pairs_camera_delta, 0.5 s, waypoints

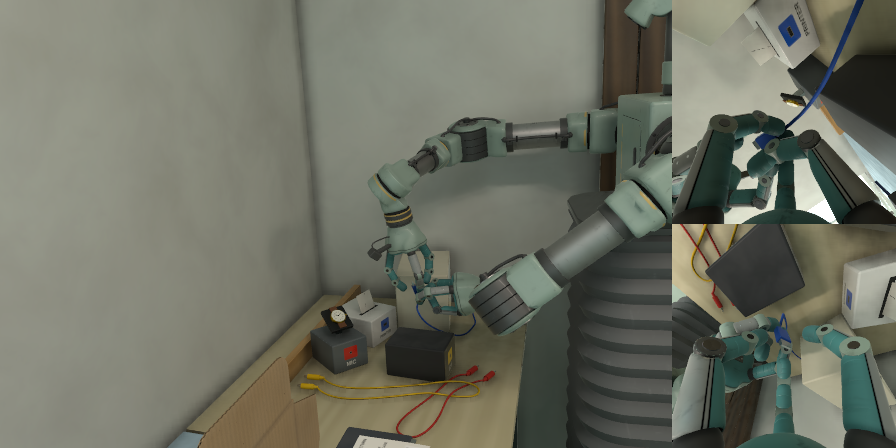R 182 133 1295, 29 91 29, -11 -27 96, 43, tips 0 -29 145, 29 16 147, -22 13 146. L 183 174 1297, -91 21 37, 23 97 2, 14, tips 0 -28 100, 8 -3 131, -9 -2 131. Base. Camera 625, -8 -97 -24

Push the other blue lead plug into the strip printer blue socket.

R: position x=-15 y=-32 z=-4 rotation rx=-1.9 ry=-5.3 rz=-1.1 grip=+44 thumb thumb_x=+0 thumb_y=-30 thumb_z=+0 index index_x=+13 index_y=+9 index_z=+0 middle middle_x=-19 middle_y=+11 middle_z=+0 | L: position x=+0 y=-1 z=+1 rotation rx=-0.1 ry=+0.0 rz=+0.0 grip=-14 thumb thumb_x=+0 thumb_y=+0 thumb_z=-1 index index_x=-5 index_y=+1 index_z=-3 middle middle_x=+6 middle_y=+0 middle_z=-3 | base forward=+0 left=+0 turn_left=+0.0
